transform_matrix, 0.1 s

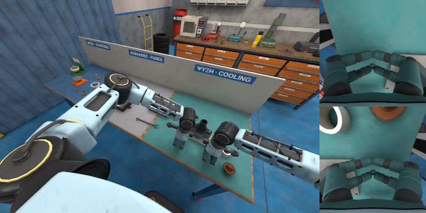R 432 -80 908, 0 0 -100, -100 -1 0, 0, tips 19 -7 109, 19 7 109, -19 10 110, -19 -10 110. L 430 74 908, 0 0 -100, 100 3 0, 0, tips 19 6 108, 19 -7 108, -19 -10 109, -19 10 109. Base. Head 29 46. Camera 126 39 1491, 60 34 -72, 49 -87 0
right matrix: 0.011 -1.000 0.004 0.432 -1.000 -0.011 0.001 -0.080 0.000 -0.004 -1.000 0.908; gripper: 0.000; thumb: 0.019 -0.007 0.109; index: 0.019 0.007 0.109; middle: -0.019 0.010 0.110; ring: -0.019 -0.010 0.110
left matrix: -0.032 0.999 0.000 0.430 0.999 0.032 0.003 0.074 0.003 0.000 -1.000 0.908; gripper: 0.000; thumb: 0.019 0.006 0.108; index: 0.019 -0.007 0.108; middle: -0.019 -0.010 0.109; ring: -0.019 0.010 0.109
base: 0.000 0.000 0.000
head: 0.509 0.801

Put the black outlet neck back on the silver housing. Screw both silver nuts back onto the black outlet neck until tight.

right matrix: 0.002 -1.000 0.000 0.436 -1.000 -0.002 0.000 -0.080 0.000 0.000 -1.000 0.966; thumb: 0.019 -0.006 0.108; index: 0.019 0.005 0.108; middle: -0.019 0.007 0.108; ring: -0.019 -0.006 0.108
left matrix: -0.016 1.000 -0.002 0.435 1.000 0.016 0.004 0.073 0.004 -0.002 -1.000 0.964; thumb: 0.019 0.005 0.107; index: 0.019 -0.005 0.107; middle: -0.019 -0.008 0.108; ring: -0.019 0.008 0.108
